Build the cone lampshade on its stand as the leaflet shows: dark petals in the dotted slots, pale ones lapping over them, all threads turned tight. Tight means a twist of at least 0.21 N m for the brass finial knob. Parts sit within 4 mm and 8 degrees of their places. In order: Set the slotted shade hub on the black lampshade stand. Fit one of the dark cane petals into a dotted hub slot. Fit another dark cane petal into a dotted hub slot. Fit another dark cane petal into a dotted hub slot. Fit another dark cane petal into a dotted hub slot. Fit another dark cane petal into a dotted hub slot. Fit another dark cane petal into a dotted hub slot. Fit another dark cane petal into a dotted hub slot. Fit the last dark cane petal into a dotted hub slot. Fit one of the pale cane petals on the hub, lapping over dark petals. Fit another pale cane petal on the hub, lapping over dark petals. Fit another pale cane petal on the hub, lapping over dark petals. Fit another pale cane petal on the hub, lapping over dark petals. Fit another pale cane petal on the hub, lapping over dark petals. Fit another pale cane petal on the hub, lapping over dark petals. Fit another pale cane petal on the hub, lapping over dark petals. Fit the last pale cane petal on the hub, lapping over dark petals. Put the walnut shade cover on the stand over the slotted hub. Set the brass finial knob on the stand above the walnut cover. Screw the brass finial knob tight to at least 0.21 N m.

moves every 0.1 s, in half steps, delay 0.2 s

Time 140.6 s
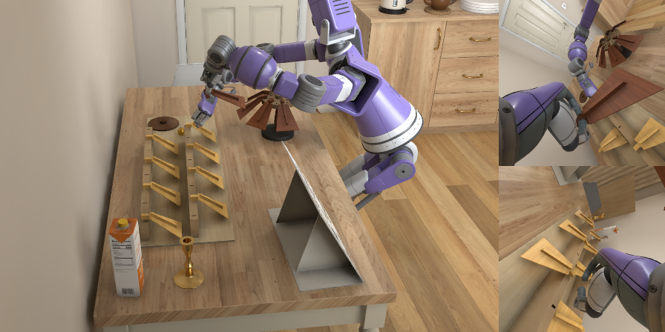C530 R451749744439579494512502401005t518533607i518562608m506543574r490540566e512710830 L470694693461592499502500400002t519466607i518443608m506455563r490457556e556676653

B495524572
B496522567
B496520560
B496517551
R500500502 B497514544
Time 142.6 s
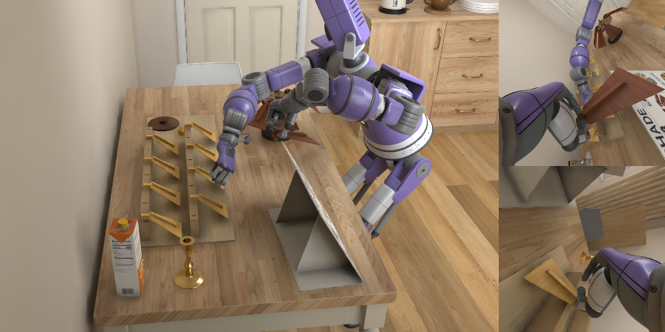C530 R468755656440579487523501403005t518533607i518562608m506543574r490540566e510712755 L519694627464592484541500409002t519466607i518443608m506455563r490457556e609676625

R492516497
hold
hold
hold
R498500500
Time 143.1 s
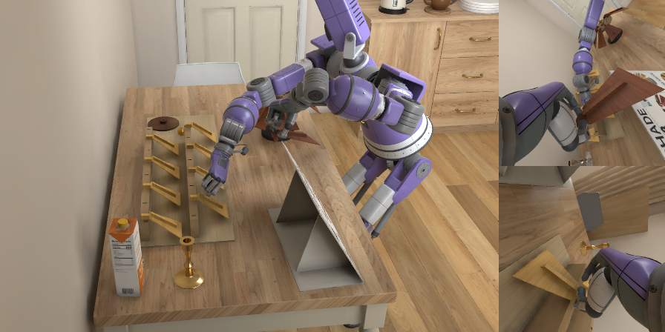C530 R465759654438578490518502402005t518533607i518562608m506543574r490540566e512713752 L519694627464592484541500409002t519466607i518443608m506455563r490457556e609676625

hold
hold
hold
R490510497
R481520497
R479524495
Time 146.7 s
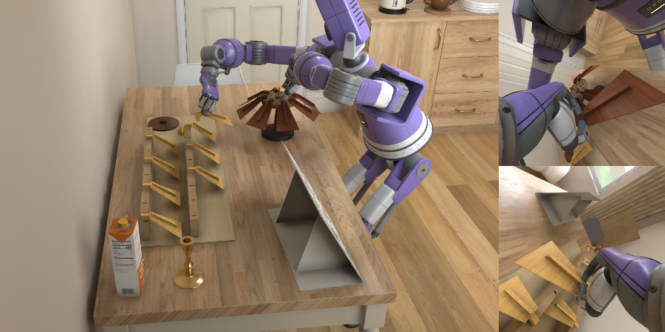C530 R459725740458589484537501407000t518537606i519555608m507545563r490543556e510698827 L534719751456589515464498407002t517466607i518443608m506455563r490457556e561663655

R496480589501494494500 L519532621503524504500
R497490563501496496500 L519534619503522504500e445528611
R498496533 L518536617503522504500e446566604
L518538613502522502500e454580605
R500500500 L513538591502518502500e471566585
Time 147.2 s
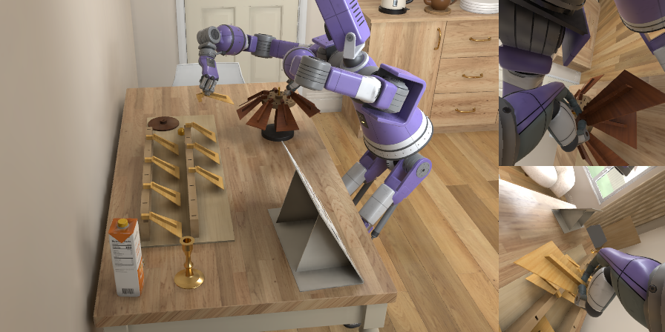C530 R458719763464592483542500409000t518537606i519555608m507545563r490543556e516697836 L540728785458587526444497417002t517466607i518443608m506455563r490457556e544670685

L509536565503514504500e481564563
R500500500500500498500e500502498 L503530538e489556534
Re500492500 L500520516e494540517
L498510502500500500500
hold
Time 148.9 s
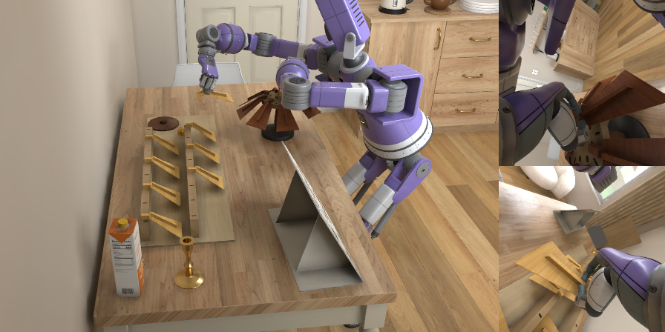C530 R458719763465592483542499409000t518537606i519555608m507545563r490543556e516696836 L543738804462587532441505419002t517466607i518443608m506455563r490457556e539691697

L500504500e500524502
L500506500e500522502
L500510500
L500510500
L500510500e502514500
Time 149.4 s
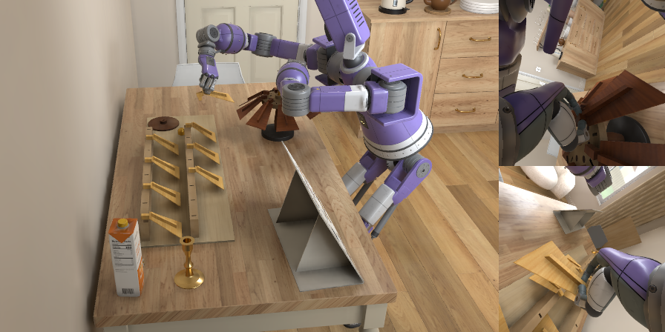C530 R458719763465592483542499409000t518537606i519555608m507545563r490543556e516696836 L544740804463587533443507418002t517466607i518443608m506455563r490457556e539697697

L500510500e502520500
Le502516498
L500502500500498500500
hold
hold
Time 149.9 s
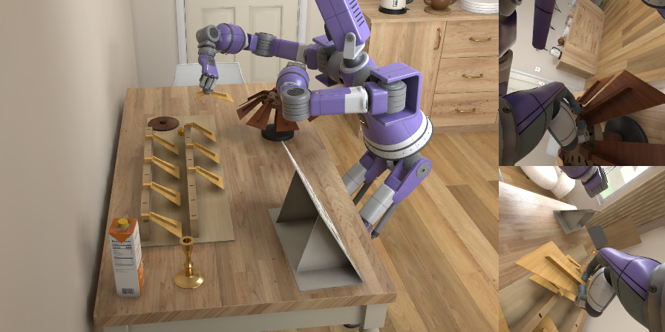C530 R458719763465592483542499409000t518537606i519555608m507545563r490543556e516696836 L543742804463587533443507418002t517466607i518443608m506455563r490457556e540700697

L502506500503500504500
L502512498505498507500e503524492
L502512498505498505500e505536491
L500512500502500502500e503530495
L498508498500506500500
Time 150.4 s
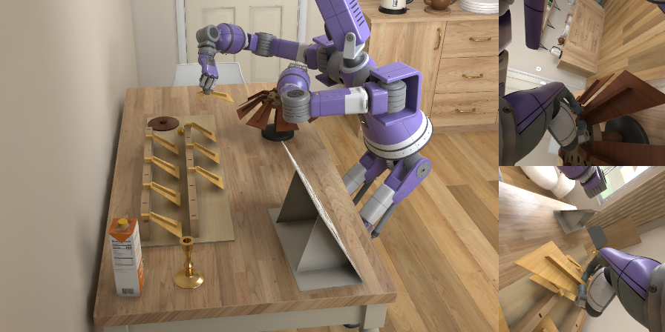C530 R458719763465592483542499409000t518537606i519555608m507545563r490543556e516696836 L544743804460585534444507417002t517466607i518443608m506455563r490457556e540705696

L495504495500510500500
hold
hold
hold
L500500500t502487493i503514491
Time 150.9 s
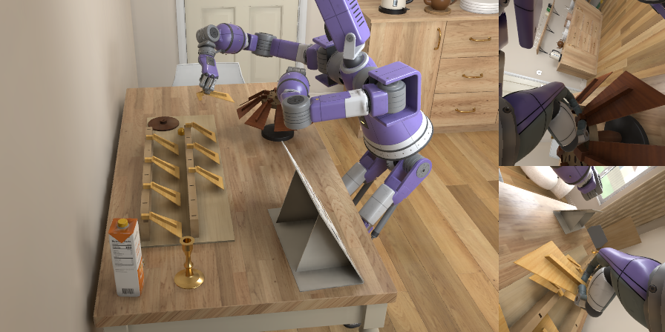C530 R458719763465592483542499409000t518537606i519555608m507545563r490543556e516696836 L543744804461584537440507420002t517466607i518443608m506455563r490457556e541706695

L500498500t500495498i501505497
Lt500501500i500499500
Lt500502500
Lt500502500i500498500
Lt500502500i500498500
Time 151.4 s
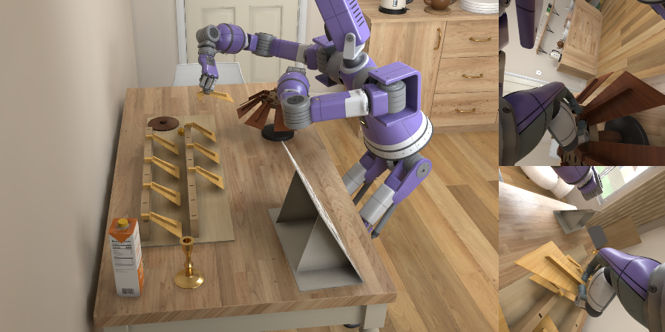C530 R458719763465592483542499409000t518537606i519555608m507545563r490543556e516696836 L543744804461585537440507420004t517467607i518442608m506455563r490457556e540706695

L502498500t500505501i499493500m500500502r500501501
L504496499t500504500i499494500m500501506r500502505
L505488495t500501499m500500506r500503507
L506478487m500500506r500502506
L496462468500496500500i500500499m500500505r500501505
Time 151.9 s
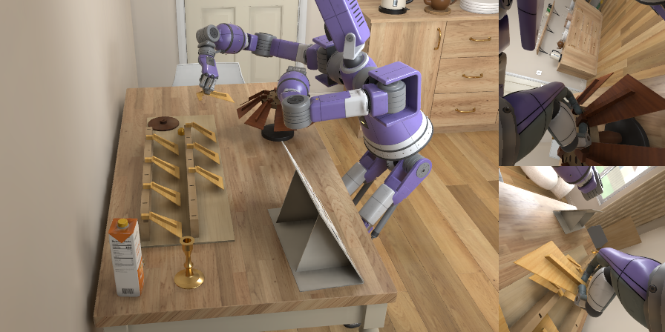C530 R458719763465592483542499409000t518537606i519555608m507545563r490543556e516696836 L544743803461585537440507420011t517472607i517435608m506456568r490459561e540706694

L480450446500490500500m500501504
L463460420500482502500m500500502e511470422
R504496497500496500500i504483488r500501500 L451472398500476502500t500497500i500503500m500500502e522462400
R523482491500480502500 L446482388498474502500t500498499i500502499m500500501e532472397
R546468481498460502500 L446488388498474502500t501492497i501507497m500500498r500499498e541486399
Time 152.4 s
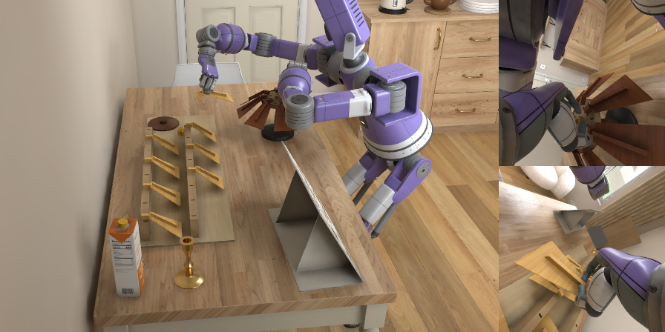C530 R458719763465592483543499410000t518536606i519555608m507545563r490543556e516696836 L537733786456584532451507413009t517470606i518436608m506457574r490460566e543698677

R567478473499440504500 L446492388499474504500t501500500i500501500m500499500r500500501e547492405
R580496469499426504500 L446490386499472504500t501495498i501505498m500500499r500500499e554492410
R584508468496422503500 L448492388498474502500t500502502i500499502m500500502r500500501e557494419
R583510470496420501500 L448492388498474502500t500499500i501503500m499500500r500500499e562494423
R579512473496420501500 L448492388498474502500t499503502i499498502m500500501r500500501
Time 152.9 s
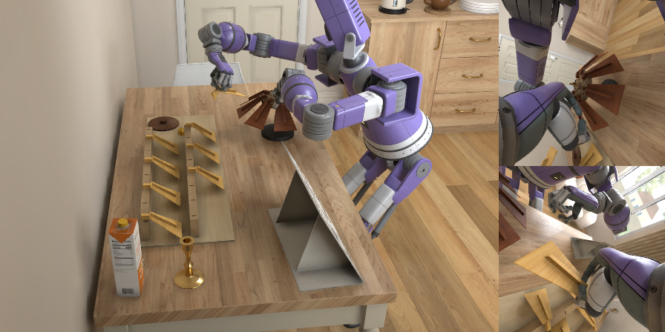C530 R477715756476590464584500446000t518536606i519555608m507545563r490543556e513696831 L522730754447583519473505404001t518465605i519441606m506457573r490460565e557696651

R576512477496422501500 L448490388498474502500i499498501
R572512482496422499500 L448490388498474502500
R570512484496420499500 L450492386498474502500e557492458
R567512485494420497500e480494456 L449492384496474503500
R561512485495420497500e482470460 L449490384496474503500
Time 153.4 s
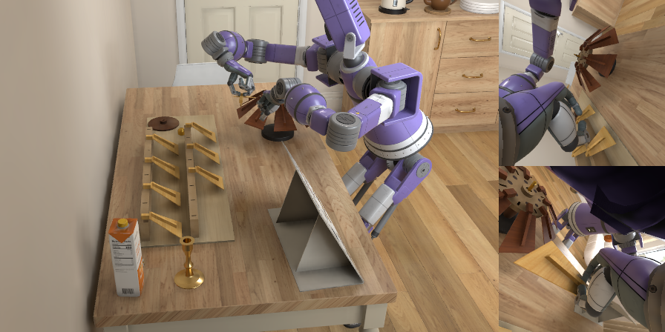C530 R498718750507588454599501517000t518536606i519555608m507545563r490543556e507699821 L508728723443582505497504400005t517468607i518439608m506457574r490460566e573695636

R553512489495422497500e481456454 L452490388498476502500
R551512489495422497500e486438456 L453492383498474502500
R545512490497424496500e489422451 L453492383496474503500
R541512492497428496500e494420444 L456492385496476503500e515494494
R533514493497440496500e497442452 L456492387498476502500e517502492
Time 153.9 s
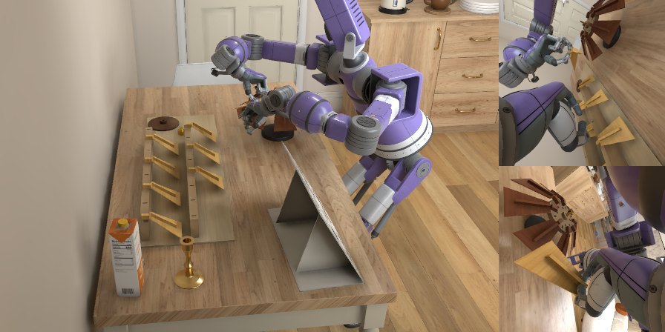C530 R513721747538586466566500575000t518536606i519555608m507545563r490543556e503690811 L496725694442581491519502402005t517468607i518439608m506457574r490460566e583695630

R523514495499456496500e498466458 L457494391498476502500
R512508498500476498500e499486476 L466498412498480500500
Re501492494 L473502433496484501500
L485504468
R500500500
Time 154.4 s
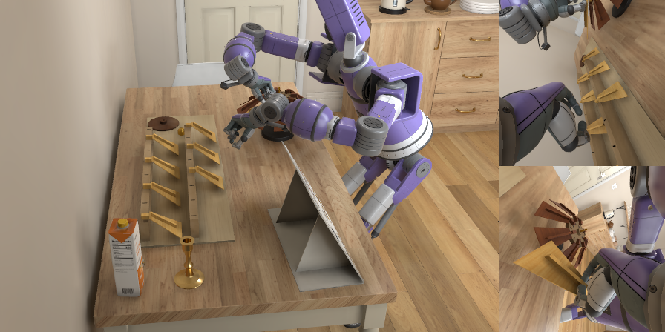C530 R520724747551584484531500595000t518536606i519555608m507545563r490543556e502677800 L485724664444580477539501408005t517468607i518439608m506457574r490460566e587694628

L500498500
hold
B500499499
B501498493
B502494481
B503490468
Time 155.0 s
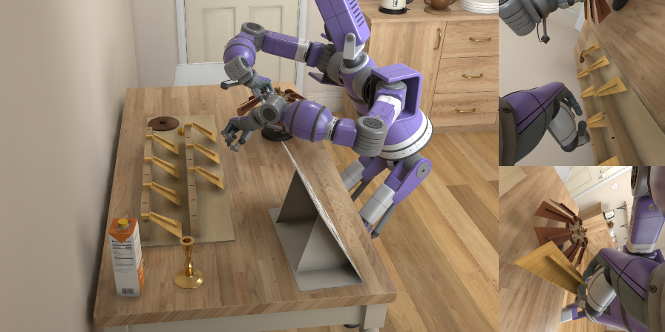C530 R520724747551584484531500595000t518536606i519555608m507545563r490543556e503677801 L484724663444579476540500408005t517468607i518439608m506457574r490460566e586695629

B504485455
B505482445
B505480436
B505478429
B506476426
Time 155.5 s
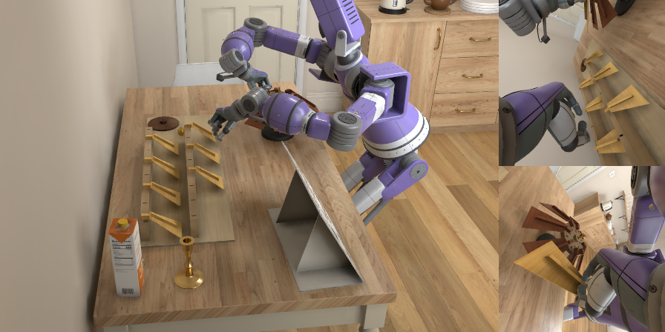C530 R516724768548584476546500589000t518536606i519555608m507545563r490543556e508677827 L467724691441579485525500403005t517468607i518439608m506457574r490460566e559695643

B506476426
B506476426
B505478429
B505480436
B505483445
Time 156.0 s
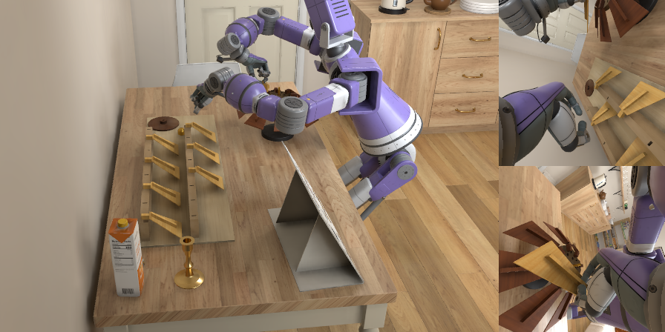C530 R516724806539584463568500573000t518536606i519555608m507545563r490543556e525677865 L448724745439580502497500400005t517468607i518439608m506457574r490460566e524695673

B504486456
B503490467
B502494481
hold
hold
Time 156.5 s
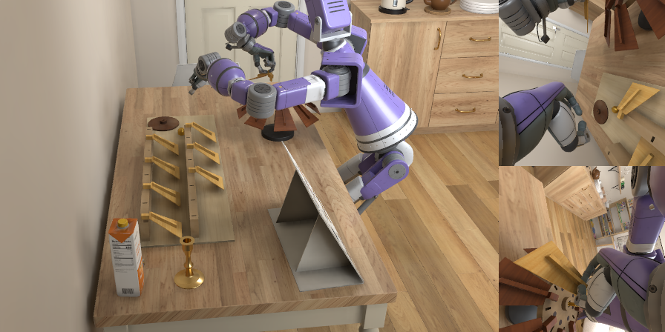C530 R522724829532584457580500560000t518536606i519555608m507545563r490543556e539677883 L445724781441580512480500402005t517468607i518439608m506457574r490460566e509694694

R497526496e495494493 L480500485500494500500 B500500500
R495552497e492492489 L458506474500490500500
R494552499e493496491 L438536464500486502500
R496542499500498500500e493500493 L429570457500482502500
R498526498 L427584454498480502500
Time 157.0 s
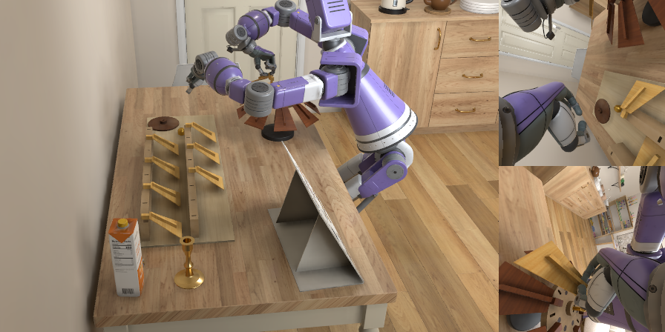C530 R522731829532584457580500560000t518536606i519555608m507545563r490543556e538676881 L439725778440579510484500401005t517468607i518439608m506457574r490460566e508696695

R500516500 L429584453498482502500
L429586453499482504500
L433582457501482504500
L447570467500486502500
L461558479500492502500
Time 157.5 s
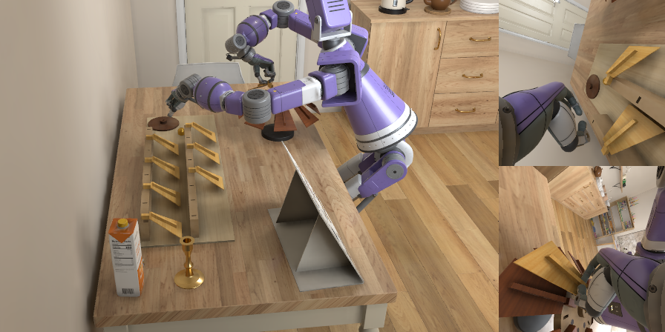C530 R522736829533584457580500560000t518536606i519555608m507545563r490543556e537677881 L419748765438579498501499400005t517468607i518439608m506457574r490460566e506706700

R500500500 L479538491
L490522497
L496508501
hold
hold
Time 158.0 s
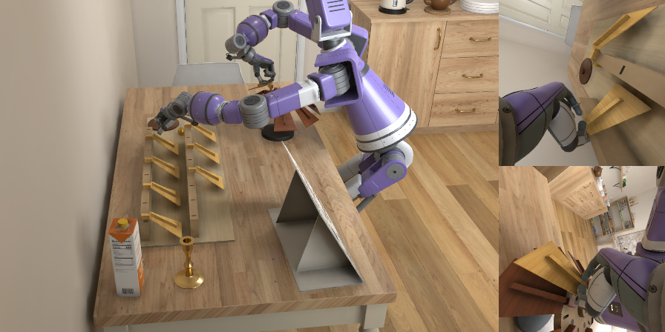C530 R522736829533584457580500560000t518536606i519555608m507545563r490543556e537677881 L412759761438578496506499400005t517468607i518439608m506457574r490460566e505711705

hold
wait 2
R504502501500504502500 L492510499500498498500
R506504503501506504500 L484520498
R505506503 L482524501
R500508502 L484520498t500497500i500503500
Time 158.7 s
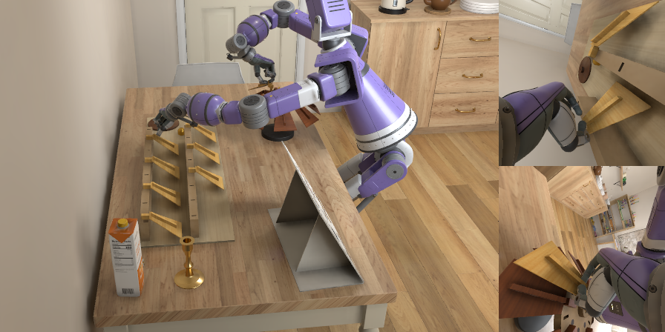C530 R522737829531585457581500559000t518536606i519555608m507545563r490543556e537677881 L411761761438578495507499400005t517468607i518439608m506457574r490460566e505711706

R500510500 L488516500t500495500i500505500
R500510500 L494510499i501505500
R500510500 L498504500i501505500
R500508500 Lt500503500i500505500
R500506500 Lt501499498i501503498
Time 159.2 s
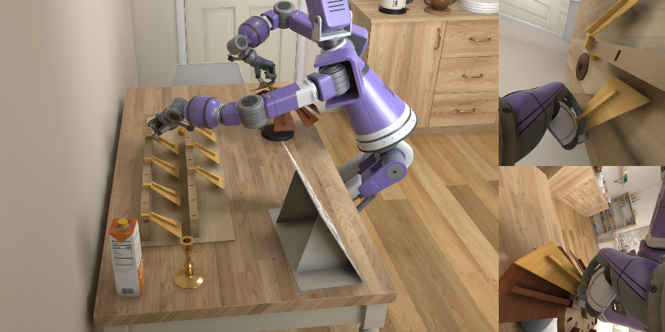C530 R523739829530585457581501558000t518536606i519555608m507545563r490543556e538678882 L408765761438578495507499400000t517464607i519443608m506457574r490460566e503714711

L498502498500500500500t502491494i502508494m500500497r500500497
Lt502483490i503513491
Lt502484490i503514490m500500497r500500497
Lt502482490i503516490m500500497r500500497
R498506500498500498500 Lm500500497
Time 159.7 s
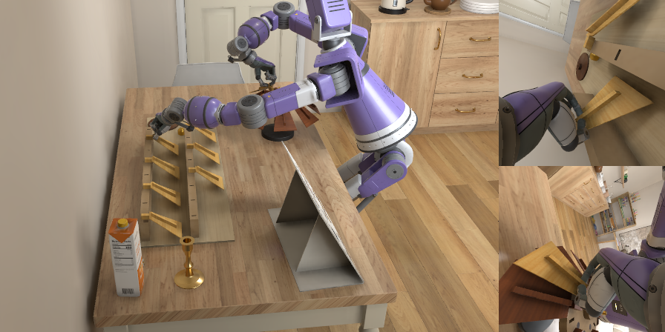C530 R523740829530585457581501558000t518536606i519555608m507545563r490543556e538678882 L408765761438579495507499400000t518464606i519445607m507456571r490460563e503714712

R498512502494500499500 Lm500500497r500500497
R498514502496500499500 Lm500500497r500499497
R498512500
R498508498500498500500 Li504517489m500500497r500499498
R498502498500496500500t502517490i504483487
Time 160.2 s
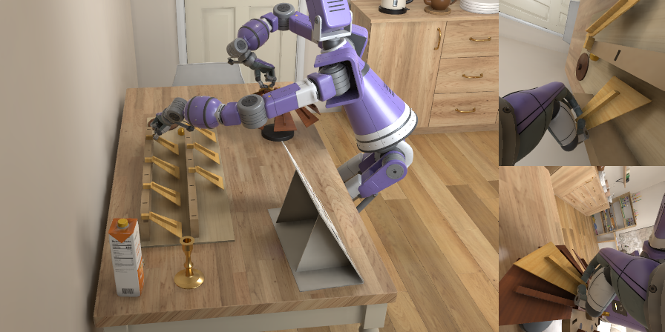C530 R522742829531583454581502558000t518536606i519555608m507545563r490543556e538680883 L408765761438578495507499400000t517464606i519445608m507456566r490459558e503714711

R498500498 Lm500499498r500499498
hold
hold
hold
Rt501513493i503487491 L498494500
R500498500t500505498i501495497 L500484500
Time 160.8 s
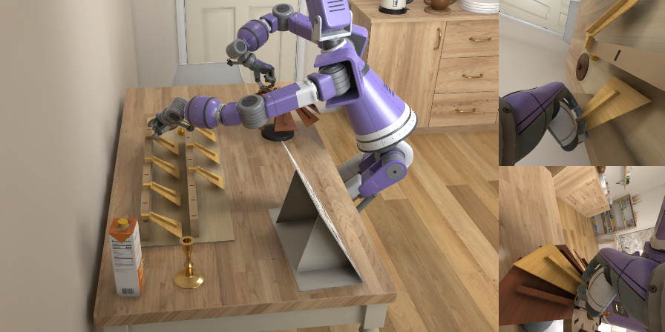C530 R522743829532583455580502560000t518536606i519555608m507545563r490543556e537681882 L408765761438578495507499400000t517464606i519445608m507455564r490458556e503714711

Rt500499500i500501500 L500468500
Rt500498500 L500456500
Rt500498500i500502500 L502436502500504500500
Rt500497500i500502500 L511414505500510500500
Rt500495501i499506500m500500502r500499501 L534402511500524498500
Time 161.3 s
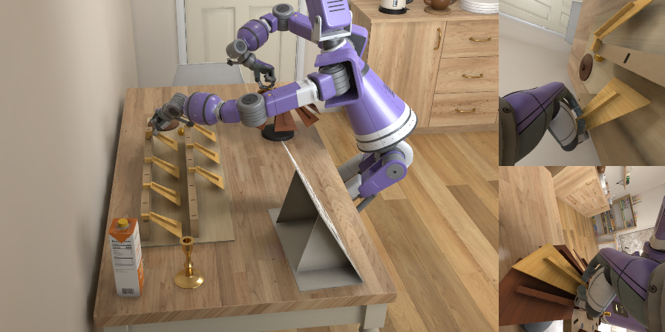C530 R522742829532583455580502560001t518535606i519556608m507545563r490543556e537680882 L408757761438578495507499400000t517464606i519445608m507455564r490458556e503709709

R498496502t500497500m500499506r500499505 L561404520499544496500
R495488507t500499500r500499505 L584426527499562496500
R491476511500502500500m500500506r500499505 L597456533499572496500
R486458516500518500500m500500506r500499505 L604474536499578494500
R483446521502538502500r500498504 L602484536499580494500
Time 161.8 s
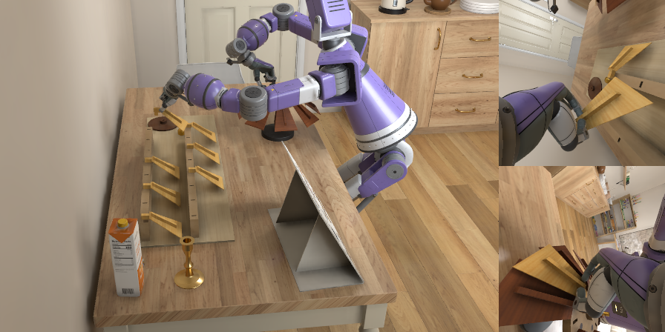C530 R521741830532583455580502560007t518531607i518562608m507544568r490542561e538679882 L423735766442579517470499405000t517464606i519445608m507455564r490458556e505702702

R478452527504558501500r500499503e541476531 L603490540499580494500
R474466530506572501500t500498500i500502500e547484536 L605492540497580496500
R470478532506578501500m500500501e554490539 L603496542497580496500
R467482535506578499500 L601498542497580496500
R463482539506580499500 L605500544495582497500
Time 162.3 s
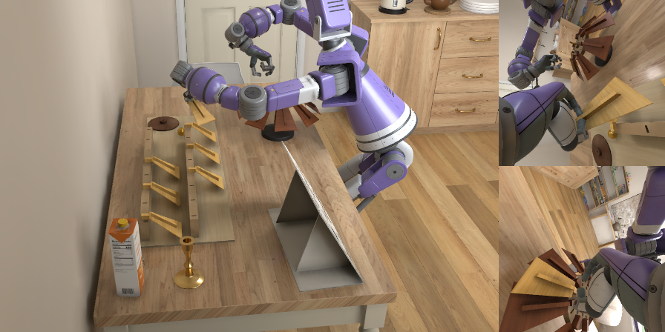C530 R515729836507586449599501516008t518530607i518564608m507544573r490540566e549675891 L451731777469582549414499449000t517464606i519445608m507455564r490458556e503702707

R462482544506580497500 L605498544495582497500
R458482546504578497500 L601498544495580497500e484486559
R455484551504580497500 L603498546496582499500e484464559
R453482555504580497500 L604494548496580501500e485448565
R456482559503578495500e541510519 L601494546496578501500e491440568
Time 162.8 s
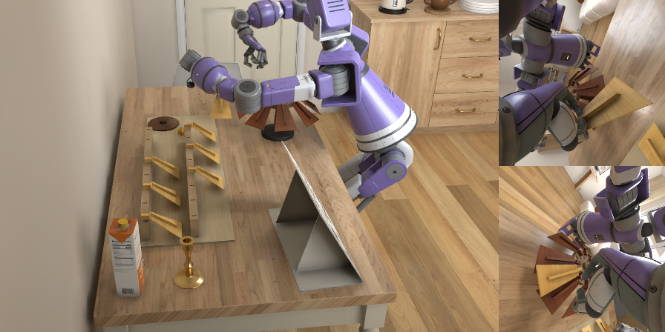C530 R502725848473588461583501444010t518529607i518565608m507543574r490540566e563675899 L480731789511584553402500521000t517464606i519445608m507455564r490458556e498698721

R452482563503580495500e539516517 L603498546498578500500e497432579
R453484567503578494500e534516515 L597506543496574501500e501436581
R453482571501578494500e530506510 L582518535498560500500e509456576
R457486571499574496500e521502507 L556530525498542500500e508490555
R462490558499562496500e515508506 L530528514500524500500e502506532
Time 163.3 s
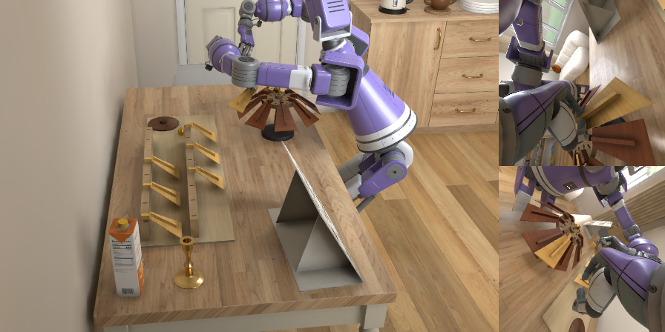C530 R489720866459591490523500403010t518529607i518565608m507543574r490540566e572678903 L509731800541586531440500580000t517464606i519445608m507455564r490458556e498683741

R473496540500544498500 L511518505
R485502522502524498500 L502510502
L500502500500500500500
R500500500 L500500500
R500500500500500502500
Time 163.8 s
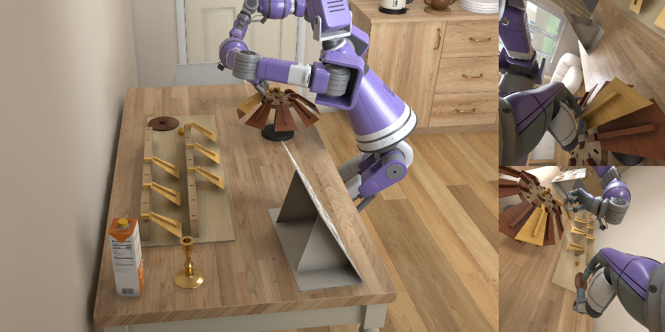C530 R482719879462592507481500402010t518529607i518565608m507543574r490540566e574679904 L515736802545586524452500588000t517464606i519445608m507455564r490458556e498684745

hold
hold
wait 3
L502504498496500501500
L504508497492502501500
L502508498
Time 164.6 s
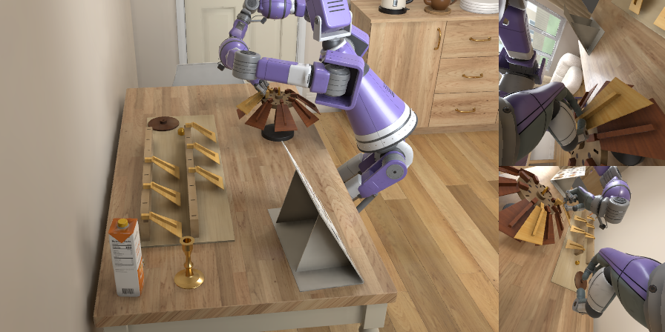C530 R482719879461592507481500402010t518529607i518565608m507543574r490540566e574679904 L515736802545586524453501588000t517464606i519445608m507455564r490458556e498684745

L500508500
L500510500
L500512500t503483489i504517487m500499499r500499500
L500510500
L500508500
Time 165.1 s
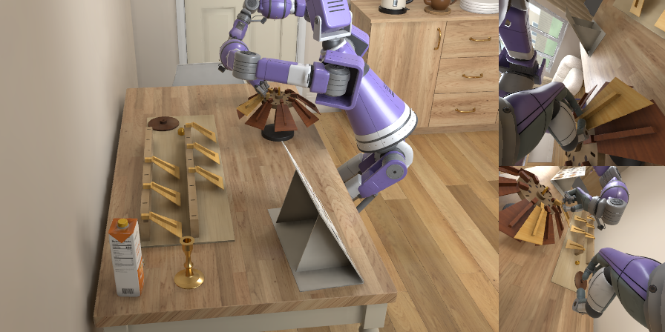C530 R482719879461592507481500402010t518529607i518565608m507543574r490540566e574679904 L515739802545587521453503588000t517464606i519445608m507455564r490457556e498686746

L500506500
hold
hold
hold
hold
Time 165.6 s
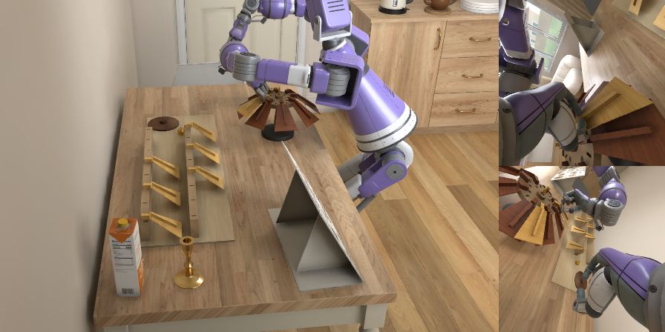C530 R482719879461592507481500402010t518529607i518565608m507543574r490540566e574679904 L515740802545587521453503588000t518464606i519445608m507454563r490457556e498686746

L498506498503500495500
L498512498505500493500
L498514498
L500512500502500498500
hold
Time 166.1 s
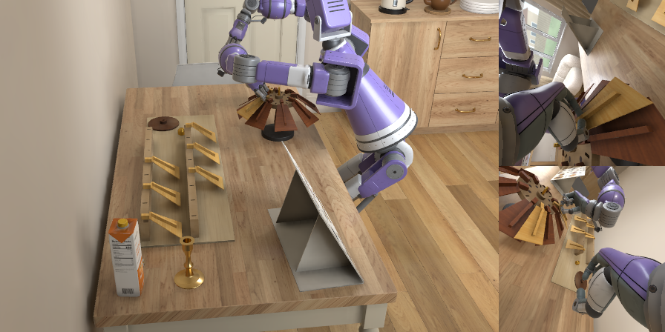C530 R482719879461592507481500402010t518529607i518565608m507543574r490540566e574679904 L515742802548585523454503588000t517464606i519445608m507454563r490457556e498688746

L500502500
hold
hold
Rt500502499i500498499 L500500500t501491495i502509494
Rt501507497i501493497m500500498r500500498 Lt500500501i500501500
Rt500502499i500498499m499500500r500499500 Lt500501500i499499500
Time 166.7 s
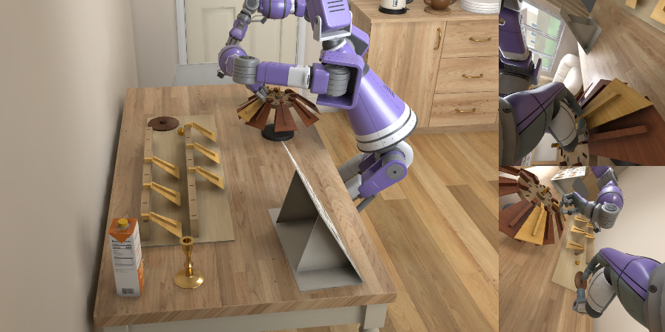C530 R482719879461592507481500402009t518530606i518564608m507543574r490540566e574679904 L515743802548584523454502588000t518464606i519445608m507454563r490457556e498689745

R499498494t500506498i501494498m500500498r500500499 L500500500t500502500i499498500
R490490473500496502500t500498502i500501502m500500501r500500501 Lt500502500i500498500
R478484446501492504500t500501500i500498500 Lt500503501i500497500
R469506420503490506500t499497502i499503502 L498498500t500505501i499494500m500501504r500502504
R462534404503488510500t500499501 L496496499t500505501m500502507r500501505
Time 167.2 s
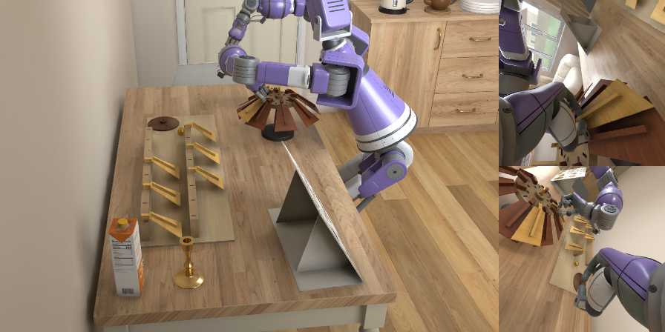C530 R479717873460591506484500401003t518534606i518560607m506543574r490540566e572677903 L515743802548585523454503589003t517466607i519442608m507454563r490457556e498689746

R460546399501488510500i500502501 L494488497t500503499m500502507r500501505
R459548397499488510500e444500475 L487478494500498500500t500499499m500500506r500501505
R459548397499488510500e439500470 L474464487500484500500m500500504r500501504
R460550399499486510500 L459458481502464500500m500500503r500501503
R459550397500486512500 L440476474504442497500t500499500r500501502
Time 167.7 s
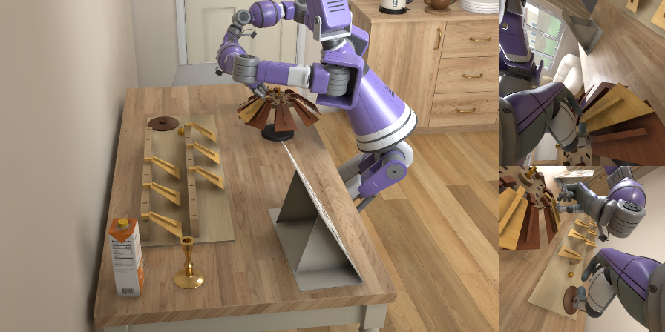C530 R468727846452588503494501400005t518533607i518562608m506543574r490540566e557677897 L512738800547585525450503586008t517470607i518437608m507456572r490459564e498687743

R460548399500488512500 L427504470504428497500t500498500i500501500
R462548400501488510500 L417518469502420498500t500498499i500503499e505510417
R465546406501488510500 L411520468502418500500t500499500i500501500e507508422
R471540425499490508500 L402520465504418501500
R480532446499494506500 L396520464504420501500
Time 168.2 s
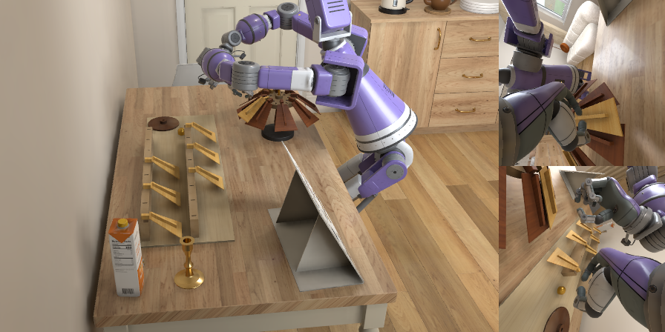C530 R458740819444583498506501400005t518533607i518562608m506543574r490540566e539681884 L491738794522583551407502537005t518468606i518439608m507457574r490460566e498688723

R490520473 L394520462504422501500
L398518464504428501500
R500500502500498500500 L413518468502440502500
L438518478500458502500
L466512489500476502500
